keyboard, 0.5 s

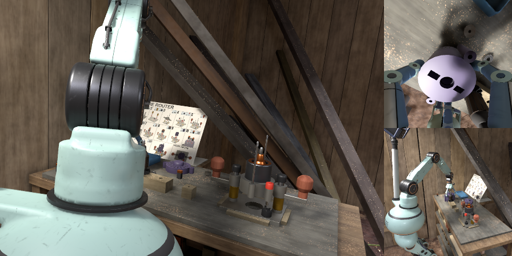R -226 325 1077, -1 100 0, 94 1 -35, 98, tips 0 -59 146, 48 27 146, -49 28 146. Base. Camera 422, 2 18 98, 100 -9 0

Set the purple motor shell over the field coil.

> r13 x17 thumb 0 15 -3 index -17 -9 -6 middle 16 -9 -6
